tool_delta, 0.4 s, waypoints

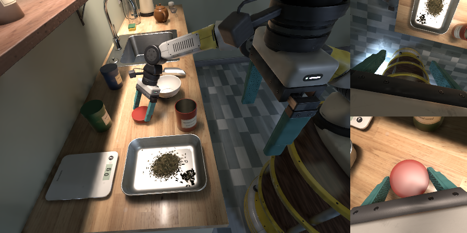R -200 545 545, -39 87 -32, -63 0 78, 91. L 132 245 208, 0 100 0, -3 0 100, 110. Camera 1487, -6 73 68, 100 9 0

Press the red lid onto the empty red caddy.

R521412379500500500490 L500500500500500500500
